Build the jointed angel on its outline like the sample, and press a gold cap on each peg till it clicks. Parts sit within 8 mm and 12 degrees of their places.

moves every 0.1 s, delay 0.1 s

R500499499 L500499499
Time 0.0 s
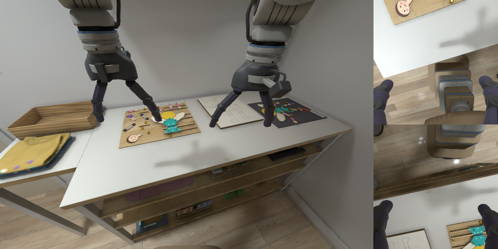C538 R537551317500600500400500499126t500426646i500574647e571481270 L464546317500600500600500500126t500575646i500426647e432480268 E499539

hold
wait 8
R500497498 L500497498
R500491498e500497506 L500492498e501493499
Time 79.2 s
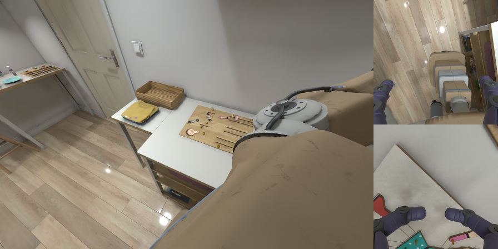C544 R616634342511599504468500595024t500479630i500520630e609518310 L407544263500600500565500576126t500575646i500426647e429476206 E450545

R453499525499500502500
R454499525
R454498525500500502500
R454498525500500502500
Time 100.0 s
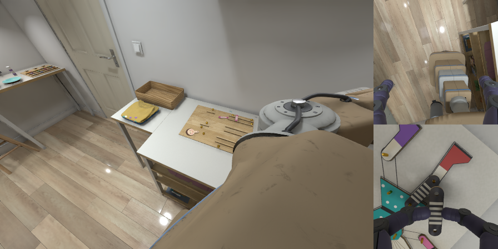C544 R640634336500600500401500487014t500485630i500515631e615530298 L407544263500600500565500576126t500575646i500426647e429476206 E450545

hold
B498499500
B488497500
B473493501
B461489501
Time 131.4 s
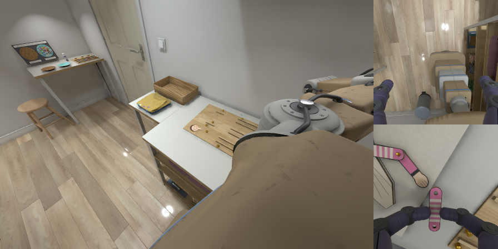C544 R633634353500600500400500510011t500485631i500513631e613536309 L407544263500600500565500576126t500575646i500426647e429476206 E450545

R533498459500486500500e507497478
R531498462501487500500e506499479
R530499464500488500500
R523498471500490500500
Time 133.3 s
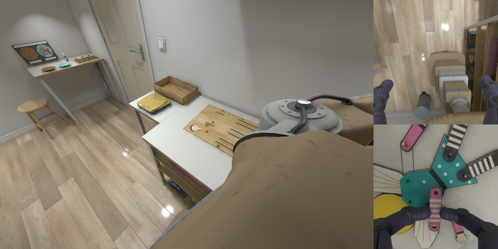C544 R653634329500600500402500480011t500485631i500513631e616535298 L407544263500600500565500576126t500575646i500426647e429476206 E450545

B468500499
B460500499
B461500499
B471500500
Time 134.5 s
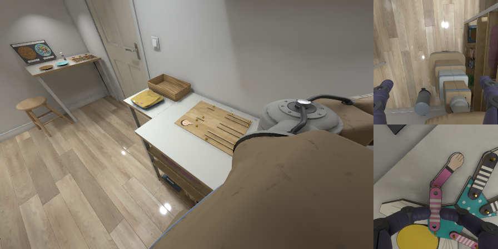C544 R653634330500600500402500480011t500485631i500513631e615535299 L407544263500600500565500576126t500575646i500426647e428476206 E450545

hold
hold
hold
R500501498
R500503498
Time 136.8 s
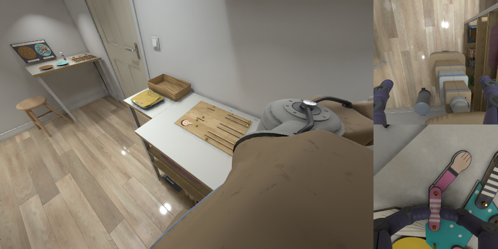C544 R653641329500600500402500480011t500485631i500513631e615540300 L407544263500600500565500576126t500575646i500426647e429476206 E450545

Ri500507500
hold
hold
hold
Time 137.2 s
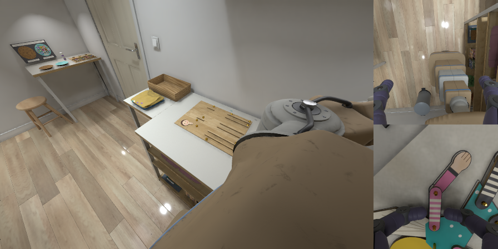C544 R653641329500600500402500480024t500479631i500520631e615540300 L407544263500600500565500576126t500575646i500426647e429476206 E450545

hold
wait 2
R499492499
R497486500
R488483503500498500500
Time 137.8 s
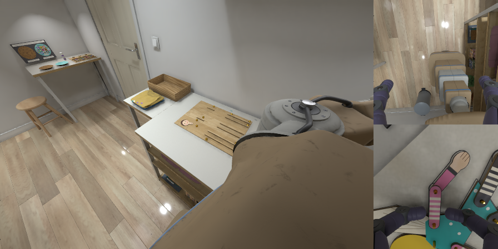C544 R652639329500600500402500480025t500479631i500520631e615538299 L407544263500600500565500576126t500575646i500426647e428476206 E450545

R476482509500496500500
R463487515501495501500
R455494519500493501500
R452498521500491500500
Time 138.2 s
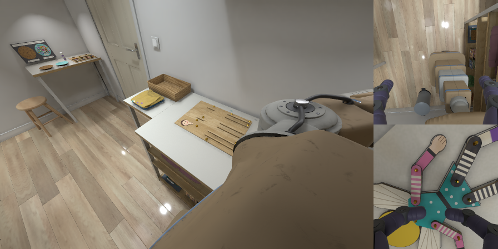C544 R641634335500600500404500474025t500479631i500520631e615532297 L407544263500600500565500576126t500575646i500426647e429476206 E450545

R451499522500491500500
R451499521500490501500
R451499521500489501500e497503515
R450498521500489501500e495506521
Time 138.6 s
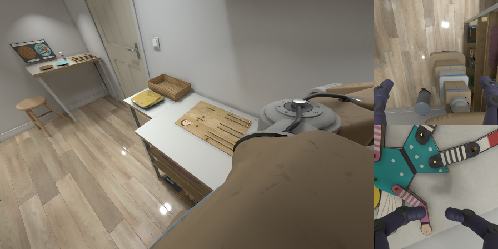C544 R617634346501600500409501457025t500479631i500520631e614530302 L407544263500600500565500576126t500575646i500426647e429476206 E450545

R452498521500489501500e493506525
R451499521500488501500
R452499521500487501500
R452498521500487500500
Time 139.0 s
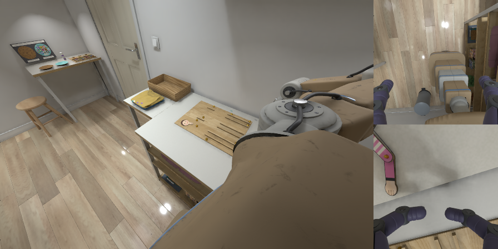C544 R596634356500600500419500442025t500479631i500520631e610533314 L407544263500600500565500576126t500575646i500426647e429476206 E450545

R451498520500487500500
R452499520501487501500
R452499521501486501500e479513532
R452498521500487500500
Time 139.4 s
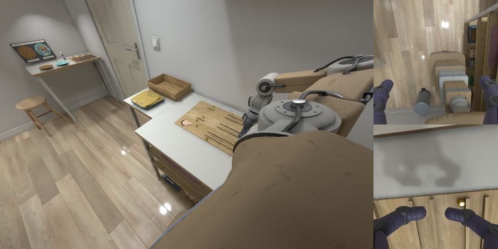C544 R575634365500600500432500427025t500479631i500520631e603536328 L407544263500600500565500576126t500575646i500426647e429476205 E450545

R452498521500487500500
R452498521500487500500
R450498521500487500500
R451498520501487500500
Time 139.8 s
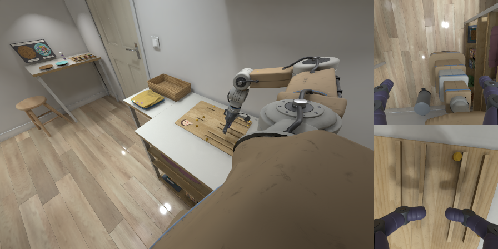C544 R554634375500600499448499415025t500479631i500520631e589541342 L407544263500600500565500576126t500575646i500426647e429476205 E450545

R452498520501488500500
R453498520500489500500
R452498521500489501500
R451499521501489501500e449504518
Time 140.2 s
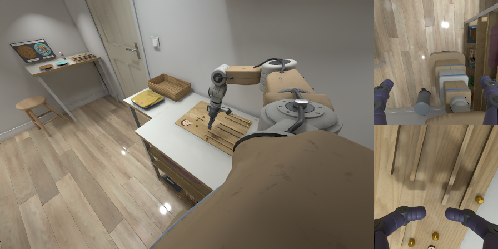C544 R533634385499600499463499407025t500479631i500520631e570545353 L407544263500600500565500576126t500575646i500426647e429476205 E450545

R452499520501490500500e444499515
R454499520501491500500e441496511
R458500518501493500500e442498505
R468502514502494500500
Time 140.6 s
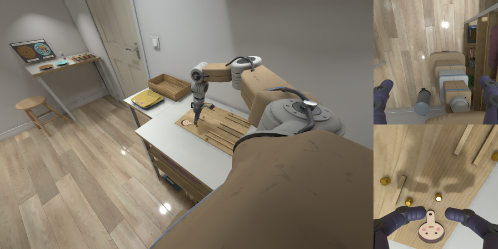C544 R513635394499600499476499403025t500479631i500520631e546544357 L407544262500600500565500576126t500575646i500426647e430476205 E450545

R479505508501495500500
R491504503501497500500
hold
hold
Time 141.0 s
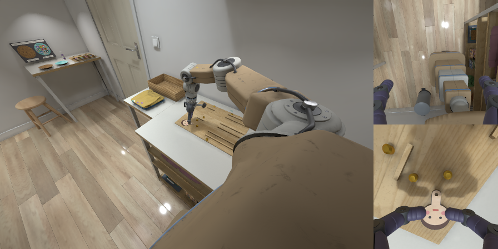C544 R508637397500600500481500402025t500479631i500520631e538546357 L407544262500600500565500576126t500575646i500426647e430476205 E450545

hold
hold
hold
R502498497
hold
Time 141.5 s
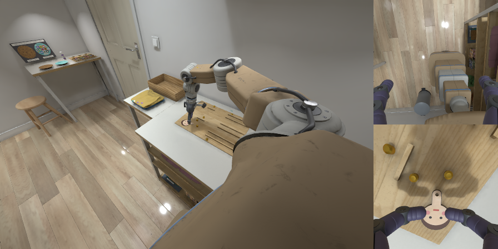C544 R508637397500600500481500402025t500479631i500520631e538546357 L407544263500600500565500576126t500575646i500426647e430476205 E450545

R502498497
hold
hold
hold
R500503497
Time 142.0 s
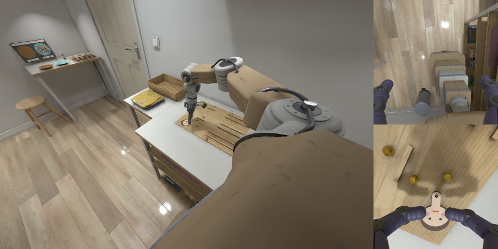C544 R508637397500600500481500402025t500479631i500520631e539546357 L407544263500600500565500576126t500575646i500426647e430476205 E450545

R499508497500501500500
R500512498
R500513498
R500511498
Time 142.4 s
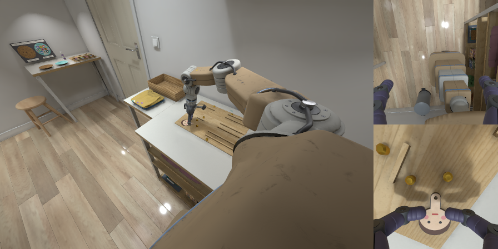C544 R508642397500600500480500402025t500479631i500520631e537549357 L407544263500600500565500576126t500575646i500426647e430476205 E450545

R500508498
R501503498
hold
hold
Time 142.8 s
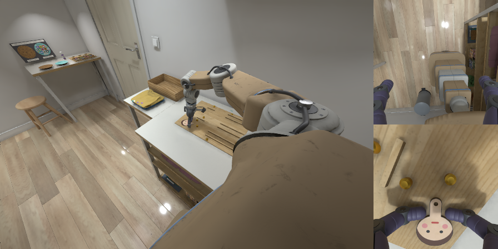C544 R508645396500600500480500402025t500479631i500520631e536551356 L407544262500600500565500576126t500575646i500426647e430476205 E450545

hold
Rt500506500i500494500
hold
Rt500506499
Ri500494499
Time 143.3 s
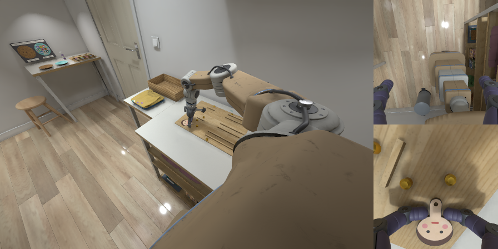C544 R508645397500600500480500402015t500484631i500516631e536551356 L407544263500600500565500576126t500575646i500426647e430476205 E450545

Rt500503500
Rt500500498i500495497
Rt500500498
Rt500502498i500494497
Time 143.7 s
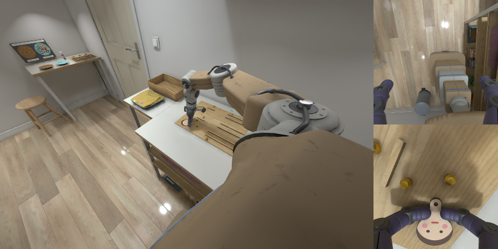C544 R508645397500600500480500402012t500485630i500513630e536551356 L407544263500600500565500576126t500575646i500426647e430476205 E450545

R500497498t500504499
R500496498t500505499i500494498
Rt500505498i500493497
R501496497t500506497i500491496
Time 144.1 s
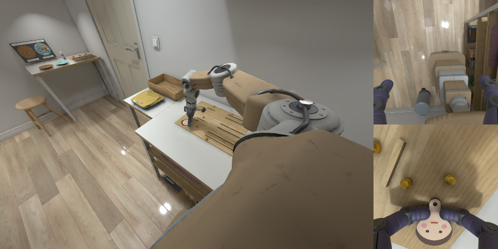C544 R508644397500600500480500402011t500485630i500513631e536550356 L407544263500600500565500576126t500575646i500426647e430476205 E450545

Ri500490495
Rt500507496i500489494
Ri500488494
R500498498t500508495
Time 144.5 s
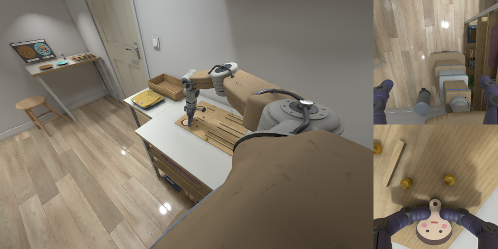C544 R508644396500600500480500402011t500485630i500513631e536550356 L407544263500600500565500576126t500575646i500426647e430476205 E450545

Ri500487493
Rt500509495i500486492
R501494498i500485491
R501487498t500510494
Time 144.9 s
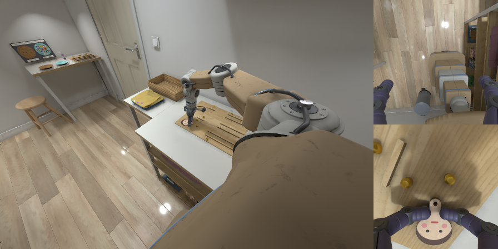C544 R508644396500600500480500402011t500485630i500513631e537550356 L407544263500600500565500576126t500575646i500426647e430476205 E450545

R505480496500502500500i500484490
R514476493500505500500
R527478491500509500500
R541486487499513500500i500485491
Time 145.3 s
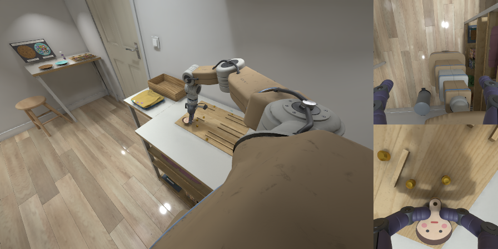C544 R512636395500600500475500403011t500485630i500513631e548545357 L407544262500600500565500576126t500575646i500426647e430476205 E450545

R548494485499516500500
R550497484500518500500
R551498484500520500500
R550498484499522500500
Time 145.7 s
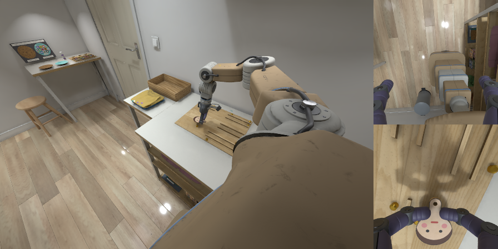C544 R532634389499600501452500412011t500485630i500513631e570544353 L407544262500600500565500576126t500575646i500426647e429476205 E450545

R551498484499523500500
R550499485500524499500
R549499485500525499500
R550498484499526500500
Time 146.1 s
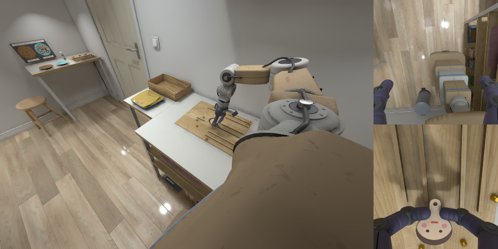C544 R554634383500600500424500435011t500485630i500513631e587542344 L407544263500600500565500576126t500575646i500426647e429476205 E450545

R550498485499526500500
R551498484500526500500e527497476
R550498485500526500500e524499476
R549499485500526500500e522499477
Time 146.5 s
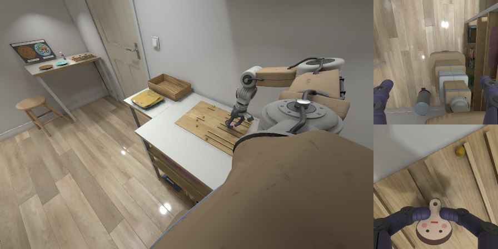C544 R576634377500600500405500469011t500485630i500513631e599540333 L407544263500600500565500576126t500575646i500426647e429476205 E450545

R550499485500525500500
R550498485500525499500
R549498485500524499500
R549498484500523500500
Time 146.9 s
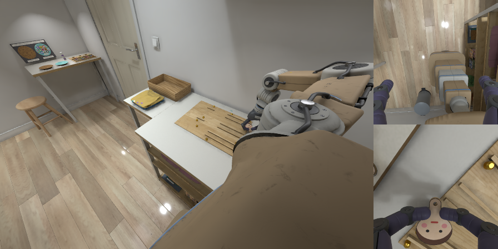C544 R597634371500600500400500507011t500485630i500513631e606538323 L407544263500600500565500576126t500575646i500426647e429476205 E450545

R550498485500522500500
R550498485500521499500e507504489
R549498485500519499500
R547498485500518499500
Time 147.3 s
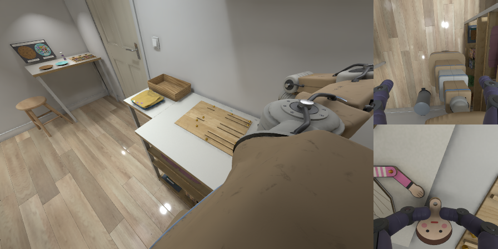C544 R619634364500600499408500539011t500485630i500513631e609539318 L407544263500600500565500576126t500575646i500426647e429476206 E450545

R541498487501515499500
R530498491501511499500
R519498494500507499500
R507498497500503500500
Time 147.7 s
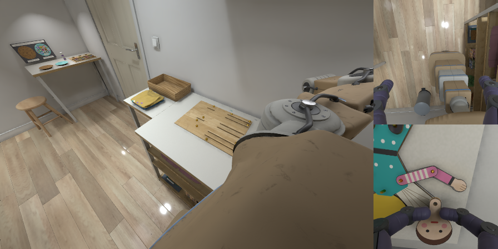C544 R635634360500600500418500557011t500485630i500513631e609540318 L407544263500600500565500576126t500575646i500426647e429476206 E450545

hold
hold
hold
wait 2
R499499499
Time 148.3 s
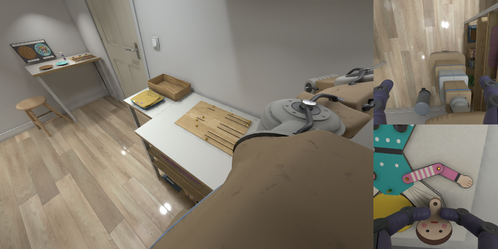C544 R636634360500600500419500558011t500485630i500513631e609540318 L407544263500600500565500576126t500575646i500426647e429476206 E450545

hold
hold
hold
B496500500
B483500499
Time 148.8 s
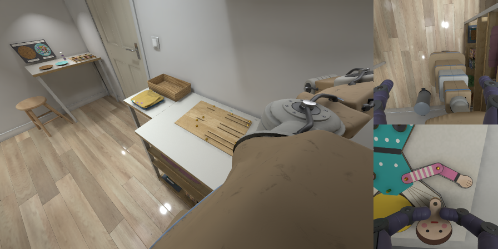C544 R636634360500600500419500558011t500485630i500513631e609540318 L407544263500600500565500576126t500575646i500426647e429476205 E450545

B469499498
B460499498
B461499498
B472499498
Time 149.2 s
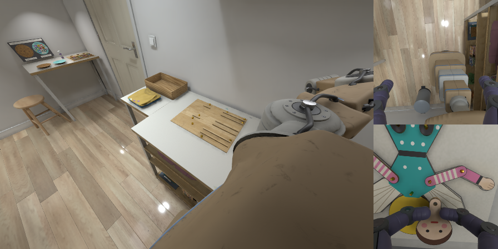C544 R637634359500600500419500558011t500485630i500513631e610540317 L408543262500600500565500576126t500575646i500426647e429476204 E450545

B487499499
hold
hold
R499498498
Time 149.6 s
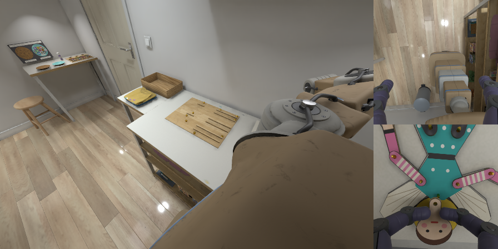C544 R635634360500600500419500558011t500485630i500513631e608540318 L406544263500600500565500576126t500575646i500426647e428476206 E450545

hold
hold
hold
hold
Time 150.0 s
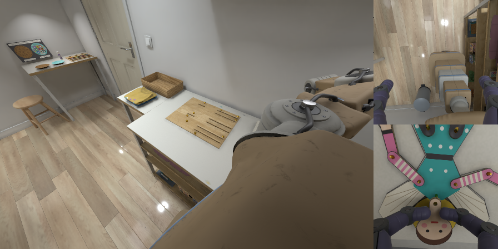C544 R635634360500600500419500558011t500485630i500513631e609540318 L407544263500600500565500576126t500575646i500426647e428476206 E450545

hold
R500501498
R500503498
R499504499
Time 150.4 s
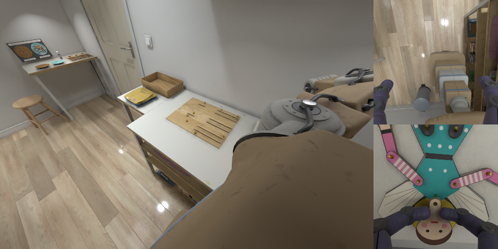C544 R636635360500600500419500558011t500485630i500513631e609541318 L407544263500600500565500576126t500575646i500426647e429476206 E450545

R498504500
R498504499
R499503499
R499503498
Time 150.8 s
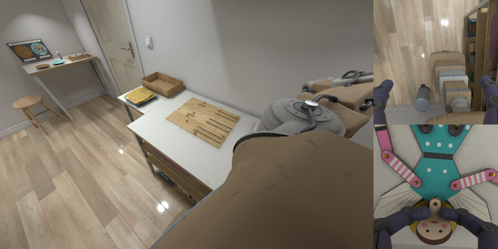C544 R635637360500600500419500558011t500485630i500513631e608542319 L407544263500600500565500576126t500575646i500426647e429476206 E450545

R499504498
R500504498
R500504499
R499504499
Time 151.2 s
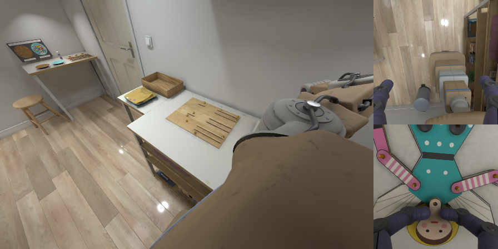C544 R635640360500600500419500558011t500485630i500513631e608543320 L407544263500600500565500576126t500575646i500426647e429476206 E450545

R499503498
hold
hold
R500498499
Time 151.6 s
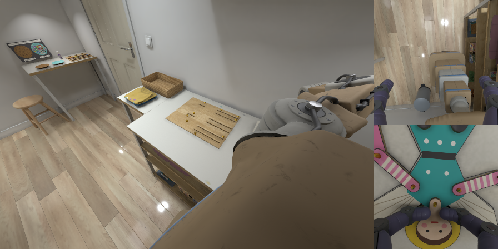C544 R635641360500600500419500558011t500485630i500513631e608544320 L407544263500600500565500576126t500575646i500426647e429476206 E450545

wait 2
Rt500506497i500491495
Rt500501499i500498499
Rt500498500i500502500
Rt500496500i500504500
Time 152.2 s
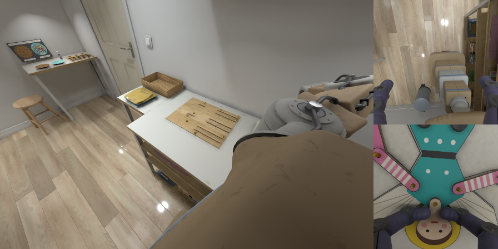C544 R635641360500600500419500558011t500485630i500513631e608544320 L407544263500600500565500576126t500575646i500426647e429476206 E450545

Rt500492501i500509500
Rt500496500i500507500
hold
hold
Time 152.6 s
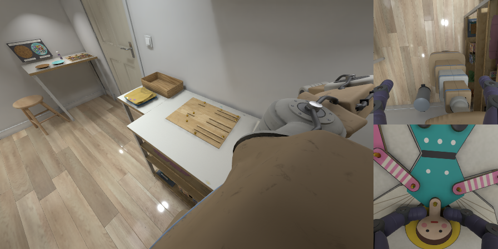C544 R635641360500600500419500558024t500479631i500520631e608544320 L407544263500600500565500576126t500575646i500426647e429476206 E450545

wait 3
Ri500499500
hold
hold
R499492498
R498485500
R491482508
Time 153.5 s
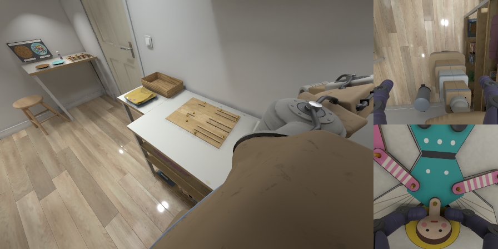C544 R635639360500600500419500558024t500479630i500520631e608542319 L407544263500600500565500576126t500575646i500426647e429476205 E450545

R482483518501501499500
R472488528
R466494535
R464498538501501499500
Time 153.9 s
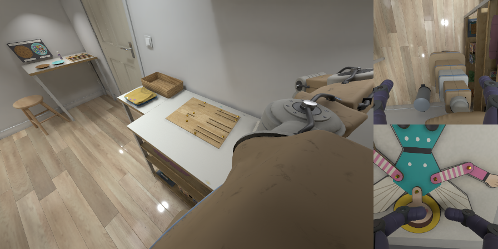C544 R626634370501600501419500559024t500479630i500520631e604541326 L407544263500600500565500576126t500575646i500426647e429476206 E450545

R462498539502501499500
R463498538502501499500
R463498539502501499500
R464498538502501499500
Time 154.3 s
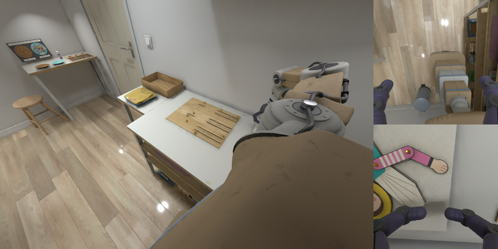C544 R611634387502600502420501560024t500479630i500520631e592542339 L407544263500600500565500576126t500575646i500426647e429476205 E450545

R463498539502501499500
R465499537502501499500e442517532
R468501534502501499500e440525525
R476503526e456526513
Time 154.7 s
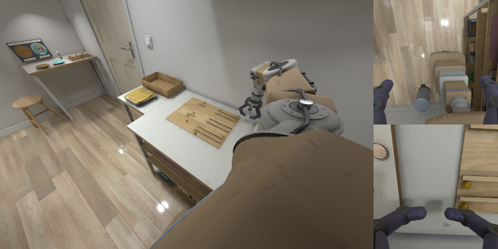C544 R595634405503600504421500561024t500479630i500520631e569549352 L407544263500600500565500576126t500575646i500426647e429476205 E450545

R484505515501500499500
R492504505
hold
hold
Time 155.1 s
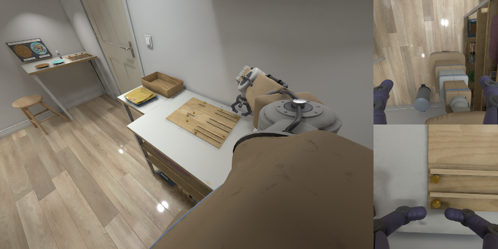C544 R590637411505600505421501562024t500479630i500520631e563554353 L407543262500600500565500576126t500575646i500426647e429476205 E450545

L500499498
hold
hold
R500497497
R501497496
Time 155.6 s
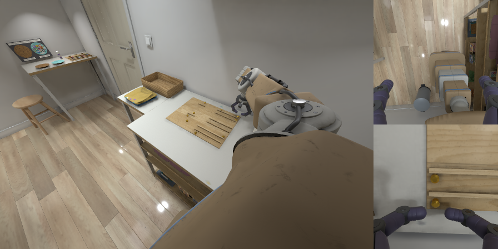C544 R590637411505600505421500562024t500479630i500520631e563554353 L407543262500600500565500576126t500575646i500426647e429476205 E450545

hold
hold
hold
R500502499501499500500
R501507500
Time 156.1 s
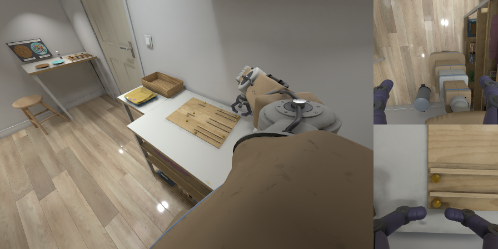C544 R590637411505600505421500562024t500479630i500520631e563554353 L407543262500600500565500576126t500575646i500426647e429476205 E450545

R501511499
R500512498
R499512498
R500510498
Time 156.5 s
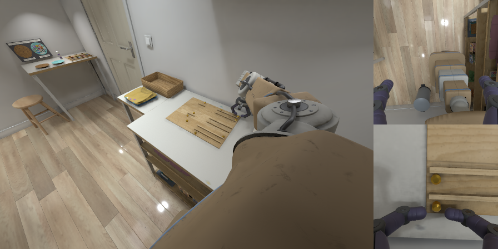C544 R590642412505600506421500561024t500479630i500520631e564559352 L407543262500600500565500576126t500575646i500426647e429476205 E450545

R500504497
hold
hold
Rt500505500i500495500
